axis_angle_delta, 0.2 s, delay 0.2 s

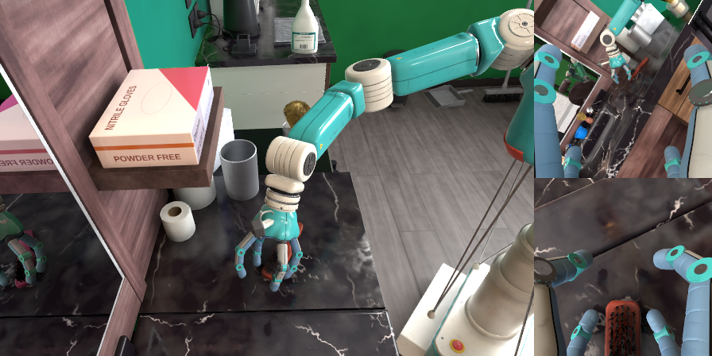R 689 -421 41, 55 15 -82, -37 -84 -40, 73, tips 0 -43 123, 44 0 123, 0 43 123, -44 0 123. L 383 79 231, 27 -96 -12, -96 -25 -13, 126, tips 0 73 123, 73 0 123, 0 -73 123, -73 0 123. Camera 940 -159 605, -53 -51 -68, -66 75 -5

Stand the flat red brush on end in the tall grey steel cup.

right position: 0.0 0.0 -1.1; gripper: 6.3; thumb: 0.0 0.3 0.0; index: -0.4 0.0 0.0; middle: 0.0 -0.4 0.0; ring: 0.4 0.0 0.0
left position: 0.0 0.0 0.0
